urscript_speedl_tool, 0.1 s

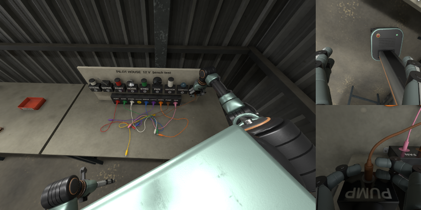R 294 623 555, -1 99 11, -100 0 -5, 22, tips 0 -20 130, 12 19 130, -12 19 130. L -302 667 -20, 1 100 0, 93 -1 36, 126, tips 0 75 145, 12 -74 147, -12 -74 147. Base. Head -26 53. Camera 798, 0 80 60, 100 0 0

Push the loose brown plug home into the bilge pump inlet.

speedl(in_tool([0.000, 0.000, 0.000, 0.00, 0.00, 0.00]), a=5) # right
rq_move(199) # right
set_thumb([0.000, 0.017, -0.004]) # right
set_index([0.000, 0.000, 0.000]) # right
set_middle([0.000, -0.014, -0.008]) # right
speedl(in_tool([0.000, 0.000, 0.000, 0.00, 0.00, 0.00]), a=5) # left
rq_move(0) # left
set_thumb([0.000, 0.000, 0.000]) # left
set_index([0.000, 0.000, 0.000]) # left
set_middle([0.000, 0.000, 0.000]) # left
set_base([0.000, 0.000, 0.00])
set_head([0.00, 0.00])
